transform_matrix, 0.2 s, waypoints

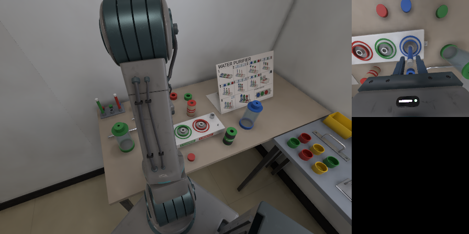R 317 -251 1006, -1 0 -100, 50 86 -1, 30. Base. Head -52 49. Camera -29 89 1610, 40 -52 -75, -79 -61 0
matrix: -0.865 0.502 -0.008 0.317 0.502 0.865 -0.001 -0.251 0.007 -0.005 -1.000 1.006; gripper: 0.030
base: 0.000 0.000 0.000
head: -0.910 0.855

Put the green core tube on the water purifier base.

matrix: -0.865 0.502 -0.010 0.317 0.502 0.865 0.000 -0.251 0.009 -0.005 -1.000 1.020
head: -0.908 0.855
